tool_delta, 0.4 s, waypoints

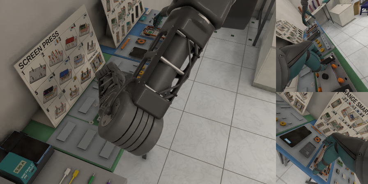R 160 710 1111, 0 100 0, -98 0 21, 96, tips 15 -12 123, 21 106 124, 4 106 125, -13 107 122. L -32 748 684, -1 100 3, -36 2 -93, 13, tips 15 -27 124, 15 -67 126, 7 -43 71, -10 -40 64. Base. Camera 801, 1 73 68, 100 -2 0

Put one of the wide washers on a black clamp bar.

R501500500500500500500t500500500i500500500r500500500 L499500474500500500501t500500500i500500500m499499504r500500501 B500500500
